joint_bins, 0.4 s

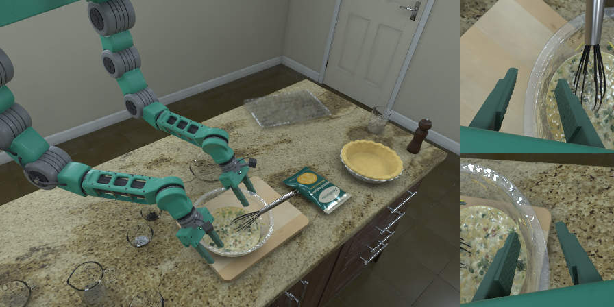R joints -13 0 22 73 12 -71 -145, 605 -118 92, 59 3 -81, 1 -100 -3, 50. L joints -12 3 14 80 153 72 -5, 601 131 92, 59 -2 -81, 1 -100 3, 53. Torso joints 512. Base. Camera 889 -642 994, -33 69 -65, 89 46 3

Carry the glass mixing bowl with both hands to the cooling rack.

128 128 128 128 128 128 128 0 128 128 128 128 128 128 128 1 128 128 128 128
